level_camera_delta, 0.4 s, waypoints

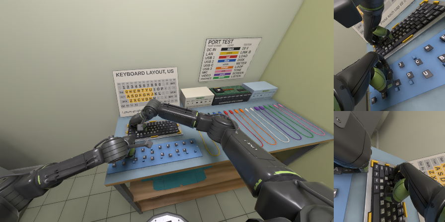R -162 507 426, 2 100 8, -95 0 30, 14, tips 17 26 106, 17 67 107, 7 43 74, -10 40 66, -21 39 59. L -163 509 292, 1 100 -1, 19 -1 -98, 4, tips 18 -33 107, 18 -59 108, 6 -45 63, -10 -43 56, -22 -41 51. Base. Camera 515, 0 64 77, 100 0 0

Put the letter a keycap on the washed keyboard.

R496501500500491500501t499500501i500500500m500500499l500500499 L500500500500500500496t500494497i501507497m500500500r500500500l501500500 B500500500
